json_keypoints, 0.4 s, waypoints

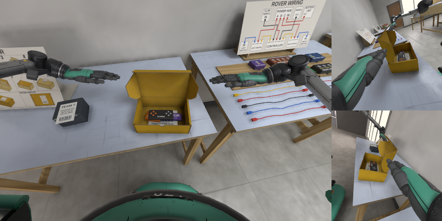R 481 -264 938, -21 40 -90, 37 88 30, 30, tips 56 104 74, 27 144 97, 4 153 102, -17 144 98, -40 123 85. L 495 303 937, -20 -40 -89, -37 88 -31, 30, tips 55 -104 75, 27 -145 95, 5 -153 102, -17 -145 97, -40 -123 85. Base. Head 1 48. Camera 115 2 1326, 60 2 -80, 2 -100 0
{"right": {"points": [505.8, -311.9, 1045.8, 472.0, -286.2, 930.9, 490.3, -242.7, 946.0], "thumb": [55.8, 104.0, 74.0], "index": [26.6, 143.8, 96.6], "middle": [4.5, 153.2, 102.1], "ring": [-17.5, 144.3, 97.7], "little": [-39.8, 123.3, 84.7]}, "left": {"points": [518.9, 351.5, 1043.8, 485.5, 325.3, 928.8, 504.0, 281.1, 944.5], "thumb": [55.2, -103.7, 74.6], "index": [26.5, -145.2, 95.1], "middle": [4.7, -152.9, 101.8], "ring": [-17.5, -144.6, 97.5], "little": [-39.6, -122.8, 84.9]}, "base": [0.0, 0.0, 0.000], "head": [0.024, 0.845]}

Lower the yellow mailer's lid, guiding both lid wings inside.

{"right": {"points": [561.4, -258.9, 1049.4, 538.9, -237.8, 930.8, 550.4, -192.5, 947.1], "middle": [4.4, 152.4, 102.7], "ring": [-17.5, 144.3, 97.8], "little": [-39.8, 122.9, 85.2]}, "left": {"points": [555.5, 310.9, 1047.7, 533.6, 289.3, 929.0, 546.1, 243.3, 945.8], "thumb": [55.3, -103.3, 75.0], "index": [26.5, -145.4, 95.2], "ring": [-17.7, -144.8, 97.7], "little": [-39.6, -122.6, 85.6]}, "base": [-0.2, 0.0, 0.000]}
